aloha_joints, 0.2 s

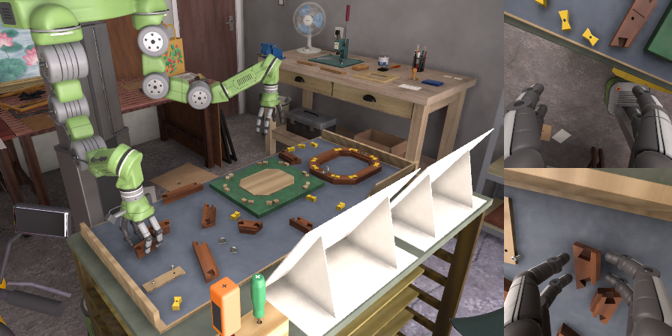R joints 21 -20 54 78 130 137 -65, 441 -329 913, 8 -1 -100, -99 12 -8, 52, tips 18 -34 147, 18 34 147, -18 34 147, -18 -34 147. L joints 38 -4 64 57 113 156 165, 427 470 987, 0 0 -100, 0 -100 0, 126, tips 18 74 147, 18 -74 147, -18 -74 147, -18 74 147. Torso joints 775. Base. Camera 1182 -979 1633, -45 77 -46, 87 50 -2
[0.667, -0.078, 1.110, 0.990, 1.969, 2.728, 2.873, 1.00, 0.018, 0.074, 0.147, 0.018, -0.074, 0.147, -0.018, -0.074, 0.147, -0.018, 0.074, 0.147, 0.364, -0.352, 0.937, 1.370, 2.262, 2.386, -1.139, 0.41, 0.018, -0.034, 0.147, 0.018, 0.034, 0.147, -0.018, 0.034, 0.147, -0.018, -0.034, 0.147, 0.775, 0.000, 0.000, 0.000]

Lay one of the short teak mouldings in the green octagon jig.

[0.666, -0.078, 1.109, 0.990, 1.969, 2.728, 2.873, 1.00, 0.018, 0.074, 0.147, 0.018, -0.074, 0.147, -0.018, -0.074, 0.147, -0.018, 0.074, 0.147, 0.364, -0.351, 0.934, 1.370, 2.265, 2.383, -1.136, 0.41, 0.018, -0.033, 0.147, 0.018, 0.032, 0.147, -0.018, 0.032, 0.147, -0.018, -0.032, 0.147, 0.775, 0.000, 0.000, 0.000]
